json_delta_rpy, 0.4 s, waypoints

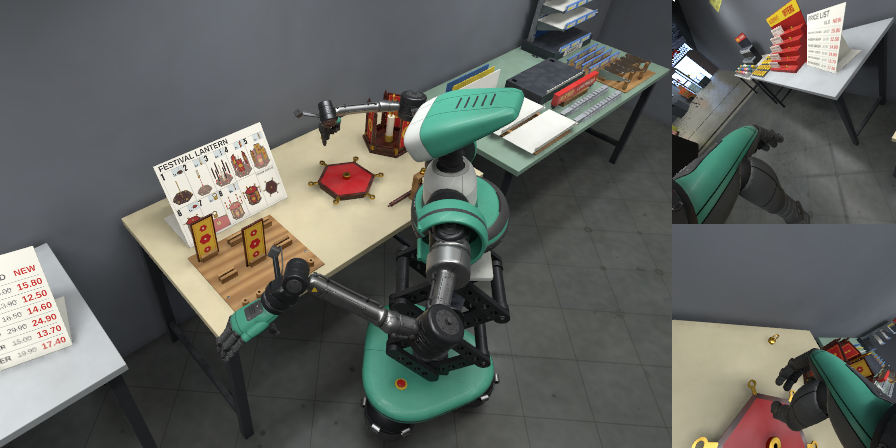R 462 -454 173, 0 -4 -100, 3 -100 4, 21, tips 15 28 124, 24 65 125, 7 65 125, -10 40 66, -21 39 59. L 494 553 331, 1 0 -100, -89 -45 -1, 96, tips 15 12 123, 21 -106 124, 4 -106 125, -13 -107 122, -28 -104 102. Base. Camera 253 1182 1323, 7 -72 -69, -99 -12 3

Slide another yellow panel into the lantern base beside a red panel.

{"right": {"position": {"x": -23.5, "y": 146.0, "z": 20.4}, "rotation": {"roll": 0.3, "pitch": 0.4, "yaw": 18.6}, "thumb": {"thumb_x": 0.0, "thumb_y": 0.3, "thumb_z": 0.0}, "index": {"index_x": 0.0, "index_y": -0.6, "index_z": 0.1}, "ring": {"ring_x": -0.1, "ring_y": 0.2, "ring_z": 0.0}, "little": {"little_x": 0.2, "little_y": -0.1, "little_z": -0.1}}, "left": {"position": {"x": -0.1, "y": 0.1, "z": -0.3}}, "base": {"forward": -0.1, "left": -0.1, "turn_left": 0.0}}
